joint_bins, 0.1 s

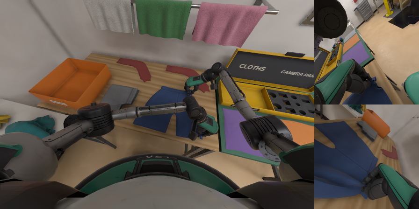R joints 37 25 -22 64 66 -79 -72, 536 -212 30, -1 -2 -100, 25 97 -2, 1, tips 15 34 125, 22 50 126, 2 50 126, -13 47 121, -27 49 109. L joints 50 1 -84 88 62 -56 -25, 254 -229 55, -1 -3 -100, 25 97 -3, 0, tips 12 -38 124, 21 -49 125, 1 -51 126, -12 -47 122, -28 -49 110. Torso joints 330. Base. Head 0 54. Camera 92 0 574, 54 0 -84, 0 -100 0

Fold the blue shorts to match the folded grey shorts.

129 128 127 129 127 126 131 0 128 128 128 128 128 128 128 128 128 128 128 128 128 128 128 129 133 131 136 130 126 129 0 128 128 128 128 128 128 128 128 128 128 128 128 128 128 128 128 128 128 128 128 128
